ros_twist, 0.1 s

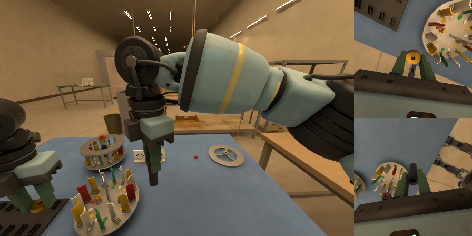R 450 42 240, -2 0 -100, -83 -56 1, 21. L 430 308 152, 0 0 -100, 24 -97 0, 31. Base. Camera 228 -4 434, 94 -4 -35, -5 -100 0

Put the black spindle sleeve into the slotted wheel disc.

right_twist: {linear: {x: 0.000, y: 0.000, z: 0.000}, angular: {x: 0.00, y: 0.00, z: 0.00}}
right_gripper: {position: 0.000}
left_twist: {linear: {x: 0.000, y: 0.000, z: 0.000}, angular: {x: 0.00, y: 0.00, z: 0.00}}
left_gripper: {position: 0.000}
cmd_vel: {linear: {x: 0.015, y: 0.003}, angular: {z: 0.04}}
